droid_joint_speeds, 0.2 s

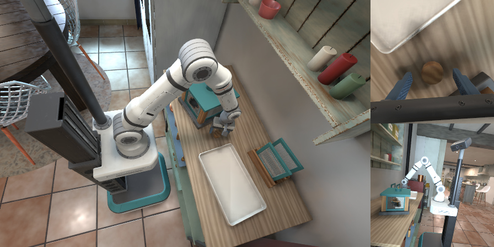R joints 2 32 116 -1 32 -68, 532 -18 45, 0 -1 -100, -92 40 0, 79. Torso joints 530. Base. Camera 124 -370 880, 24 46 -86, 96 -27 13

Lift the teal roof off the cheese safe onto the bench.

[-0.14, -0.40, 0.05, -0.45, 0.22, -0.05, 0.23, 0.000, 0.000, 0.000, 0.00]
